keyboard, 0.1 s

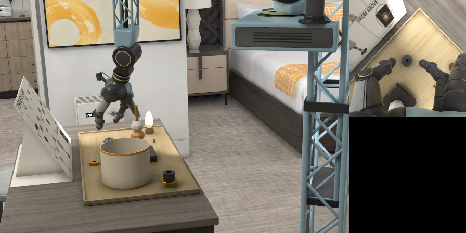R -258 572 1927, -32 91 26, 62 -1 78, 59, tips 0 -42 176, 30 123 159, 0 40 178, -30 122 160. Camera 683, -1 28 96, 100 3 0

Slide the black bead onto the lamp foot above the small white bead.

> f2
